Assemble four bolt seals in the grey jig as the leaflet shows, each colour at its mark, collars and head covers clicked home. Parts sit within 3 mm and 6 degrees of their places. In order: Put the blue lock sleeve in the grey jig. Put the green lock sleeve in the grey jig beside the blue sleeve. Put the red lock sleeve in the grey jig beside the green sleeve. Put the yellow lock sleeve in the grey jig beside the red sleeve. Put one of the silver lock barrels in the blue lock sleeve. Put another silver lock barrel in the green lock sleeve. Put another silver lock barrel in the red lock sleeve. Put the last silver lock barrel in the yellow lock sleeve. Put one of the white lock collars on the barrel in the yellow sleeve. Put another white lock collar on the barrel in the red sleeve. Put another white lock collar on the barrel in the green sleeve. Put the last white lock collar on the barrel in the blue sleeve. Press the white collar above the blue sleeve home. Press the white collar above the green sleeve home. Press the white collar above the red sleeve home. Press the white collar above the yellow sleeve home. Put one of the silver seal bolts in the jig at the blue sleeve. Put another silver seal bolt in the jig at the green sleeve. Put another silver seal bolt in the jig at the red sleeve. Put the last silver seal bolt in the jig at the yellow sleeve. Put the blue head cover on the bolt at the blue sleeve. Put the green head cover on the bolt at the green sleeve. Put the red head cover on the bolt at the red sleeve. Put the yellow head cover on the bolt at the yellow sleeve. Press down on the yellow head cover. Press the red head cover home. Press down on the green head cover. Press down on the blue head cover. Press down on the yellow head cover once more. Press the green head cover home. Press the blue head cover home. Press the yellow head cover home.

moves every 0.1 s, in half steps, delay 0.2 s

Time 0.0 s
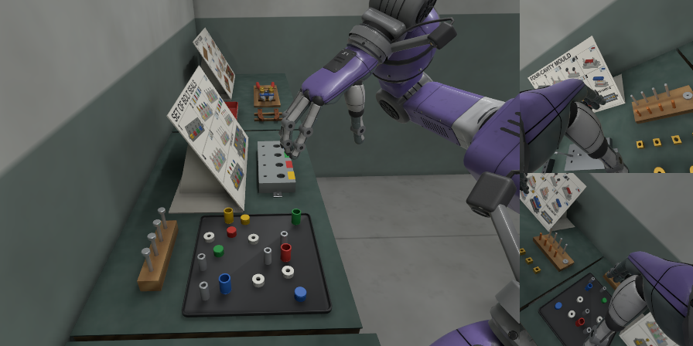C533 R524558361500600500407500464096t515488623i521606624m504606625r487607622e576559418 L519573269500600500593500536096t515512623i521394624m504394625r487393622e569532207

hold
Rm500498500
Ri498500500m500481499r500489501
Ri496500500m500456485r500458494
Ri495500500m502446462r502437467
Rm502461457r503452448
Ri498500500m502484471r502481459
Rr501497481
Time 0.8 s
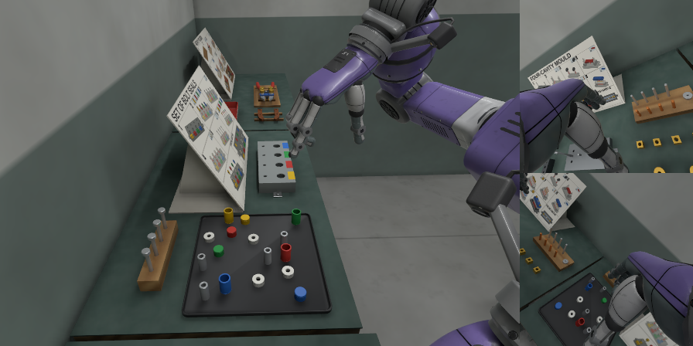C533 R524558361500600500407500464080t515488623i517606624m504559607r488560612e576559418 L519573269500600500593500536096t515512623i521394624m504394625r487393622e569532207

Rm500499494r500499493
Rm500500495r500500495
B500498497
B499493487
B497485475
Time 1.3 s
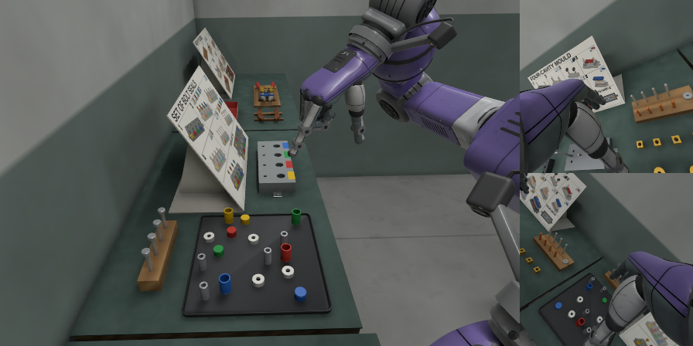C533 R524558361500600500407500464072t515488623i515606624m506543575r490540567e576559418 L519573269500600500593500536096t515512623i521394624m504394625r487393622e569532207

B495478464
B494473455
B494470449
B493468447
B493468446
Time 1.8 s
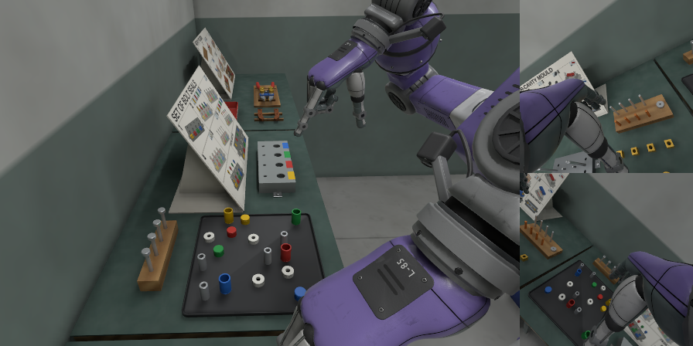C533 R530558381500600500403500474072t515488623i515606624m506543574r490540566e587559432 L515573291500600500597500525096t515512623i521394624m504394625r487393622e558532224

B493470448
B494474455
B496479464
B497485475
B499492486
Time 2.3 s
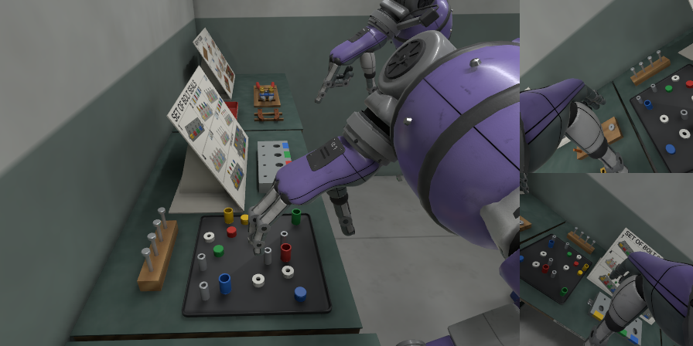C533 R545559417500600500400500494072t515488623i515606624m506543574r490540566e612559455 L513573331500600500600500506096t515512623i521394624m504394625r487393622e542532257

hold
hold
hold
hold
hold
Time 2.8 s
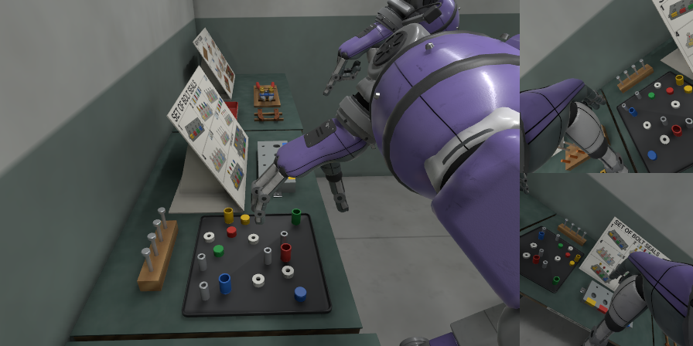C533 R549558425500600500400500499072t515488623i515606624m506543574r490540566e618559460 L513573341500600500600500501096t515512623i521394624m504394625r487393622e539532265

hold
hold
E502500
E519500
E548500
E578500
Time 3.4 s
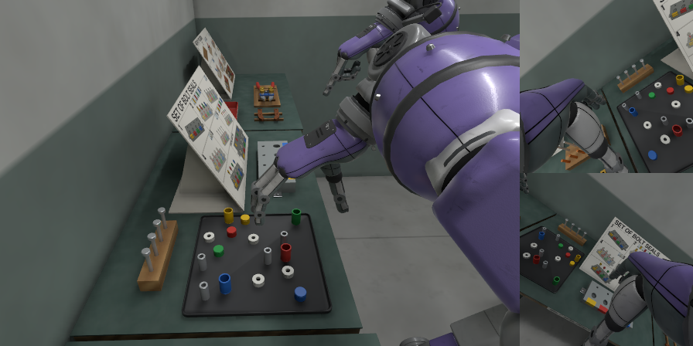C533 R550558425500600500400500499072t515488623i515606624m506543574r490540566e618559460 L513573341500600500600500501096t515512623i521394624m504394625r487393622e539532265

E593500
E587500
E561500
hold
hold
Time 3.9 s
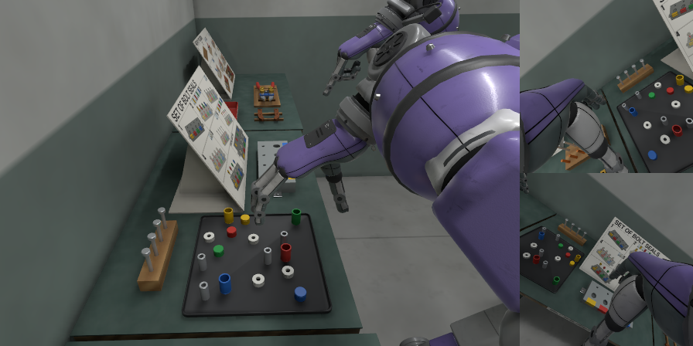C533 R550558425500600500400500499072t515488623i515606624m506543574r490540566e618559460 L513573341500600500600500501096t515512623i521394624m504394625r487393622e539532265

hold
hold
hold
hold
R484504481500494500500t500502500i500499500 L504500475
R465510460500486500500t500507502i500493502 L509500448
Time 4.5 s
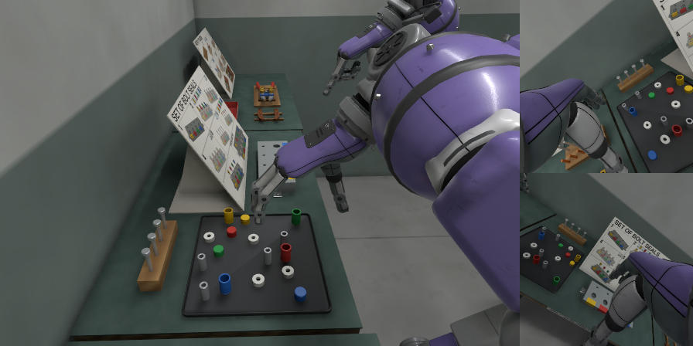C533 R550558425500600500400500499072t515488623i515606624m506543574r490540566e618559460 L513573341500600500600500501096t515512623i521394624m504394625r487393622e539532265

R450526443500480500500t500512501i500488501 L513500423
R443540434500476500500t500515501i500485501 L515500408
R438550430500474500500i500488500 L516500400e551512405
R437552428499474503500t500510500i500488500 L516500398e563508405
R438552430499474503500t500511500i500488500 L517500399
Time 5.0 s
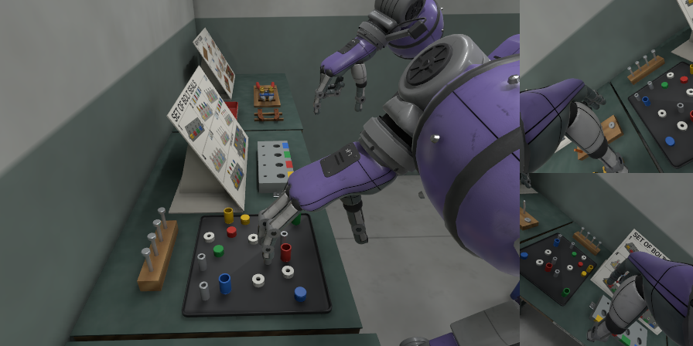C533 R538565412501600500402501482049t515503625i515590625m506543574r490540566e611554461 L516573322499600500600501501096t515512623i521394624m504394625r487393622e544535250

R440552429498474501500t500511500i500488500 L517498399
R438552430498474501500t500510500i500495500 L516500400
R435554429499474503500t500508500i500495500 L516500398
R437554428499474503500t500501499i500495499e417484473 L516500400
R437554428498474501500t500500499i500498500e413494467 L515500408
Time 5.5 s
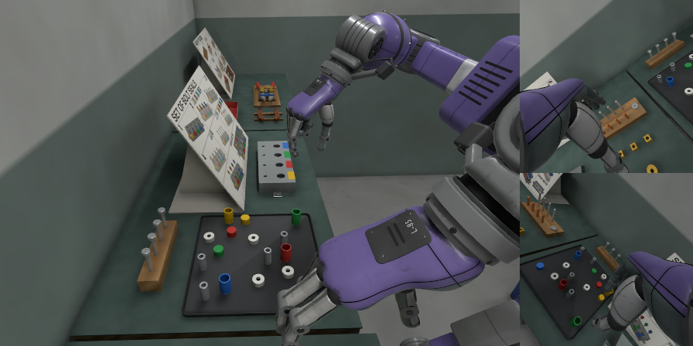C533 R521579392501600500409501459026t515518625i515575626m506543574r490540566e593545459 L521573295500600500600500501096t515512623i521394624m504394625r487393622e564540225

R439550432498474501500t500502500i500499500e418498463 L511500428
R438552430499474503500t500508499i500494499m500500499r500500499e418498455 L509500448
R435552429499474503500t500500501i500499500m500500501r500501500e417508449 L504500472
R436550431499476503500t500499500i500502500r500500501
R435552429499474503500r500500501
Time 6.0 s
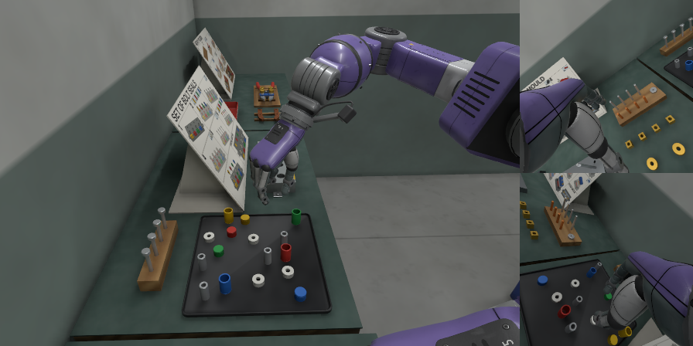C533 R503594373501600500422501437017t515524624i516569625m506543573r490540566e569542449 L524573274500600500600500501096t515512623i521394624m504394625r487393622e586546213

R438554430500474500500
R439554432500476500500i499500500
R443554438499478503500
R455548452499482503500
R470538469499488503500
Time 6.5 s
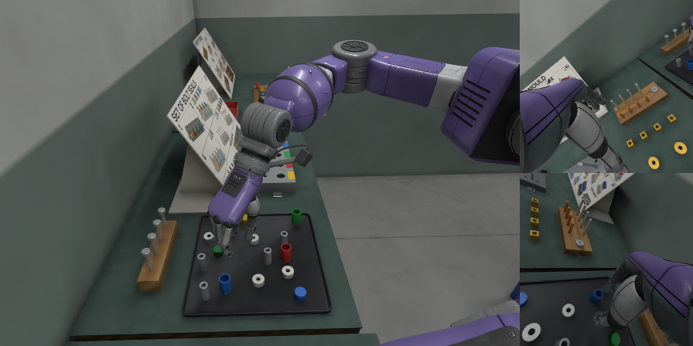C533 R487609354501600501439501421021t515522624i515572625m506543575r490540567e549547431 L524573274500600500600500501096t515512623i521394624m504394625r487393622e587546212

R486522485
hold
R498500501
hold
R500502500t500502500i500498500
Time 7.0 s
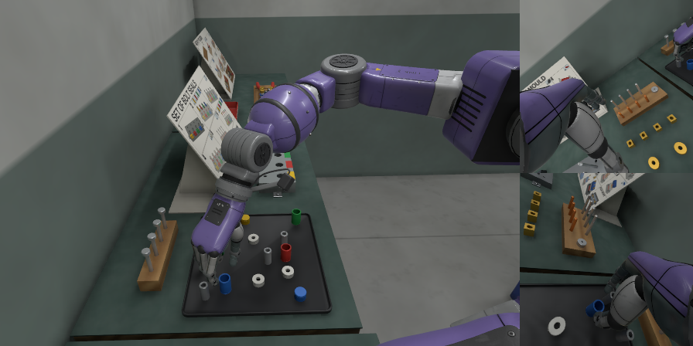C533 R481615348500600500445500416021t515522624i515572625m506543575r490540567e542552422 L524573274500600500600500501096t515512623i521394624m504394625r487393622e587546212

R500516500t500504500i500496500
R498532501t500504500i500496500e496506493
R498530501t500504500i500496500e496506493
R498520501t500503500i500496500e498506497
R500510500t500503500i500496500e499504498
Rt500503500i500495500e500502500
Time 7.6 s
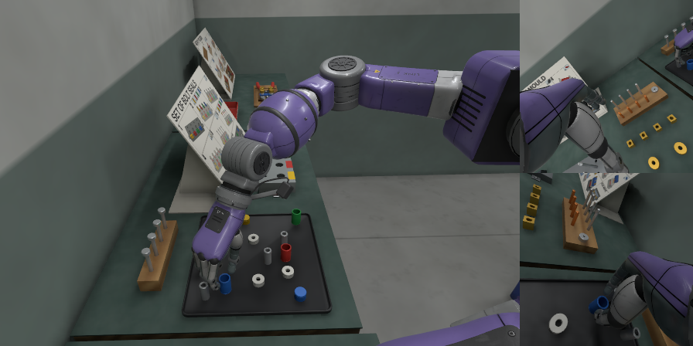C533 R481620348500600500445500417015t515526624i515568625m506543575r490540567e542554421 L524573274500600500600500501096t515512623i521394624m504394625r487393622e587546212

Rt499503500i500495500
R500496500t499504500i500495500
R501474502t500501500i500498500
R503452510500502500500t501505499i501494498m500500498r500500498
R518454543500508500500t502510497i502490496m500500497r500500497
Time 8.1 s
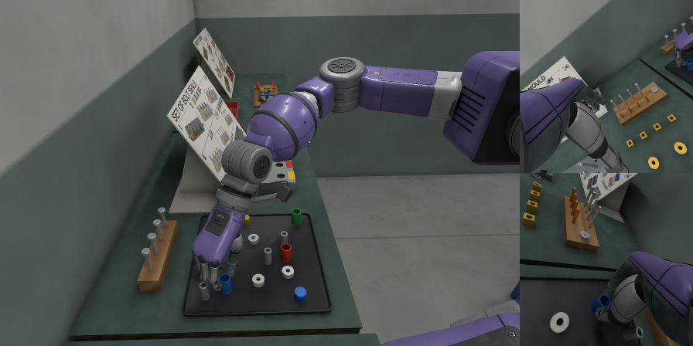C533 R481621348500600500445500417009t515529624i515563626m506543575r490540567e542554421 L524573274500600500600500501096t515512623i521394624m504394625r487393622e587546212

R532468578500516500500t502511497i502490497m500500497r500500497
R539482598497522499500t501512497i501489497m500500497r500500497
R542494598499522498500m500500497r500500497
R541498601500522500500m500500497r500500497
R539496602500522500500m500500497r500500497e582506568
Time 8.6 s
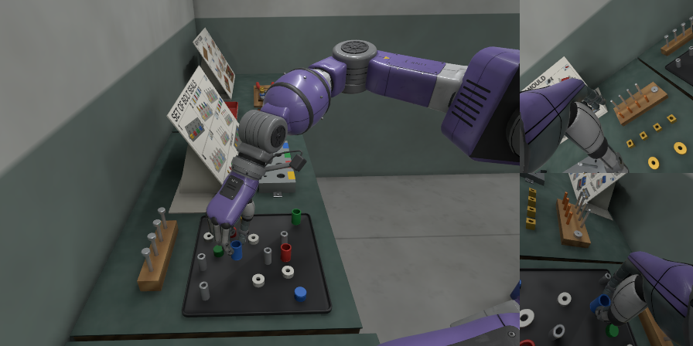C533 R487612363499600499436499423008t516530624i516562625m506543571r490540563e552547435 L524573274500600500600500501096t515512623i521394624m504394625r487393622e587546212

R536496604501522497500e577512557
R532496606502522499500m500500497r500501497
R524496604500520500500
R519496607500522500500m500500497r500501498
R516498606500522500500
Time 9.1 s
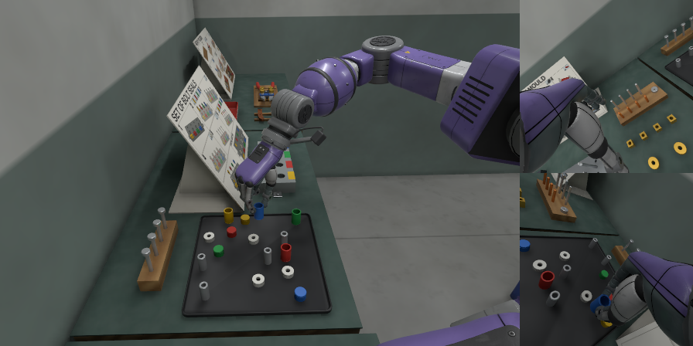C533 R497611391499600500421499438008t515530624i515561625m506544567r490541558e573548452 L524573274500600500600500501096t515512623i521394624m504394625r487393622e587546212

R515498607500522500500m500501498r500501499
R514496610502522499500
R513498606502520499500
R513500609500522500500
R514500610500522500500
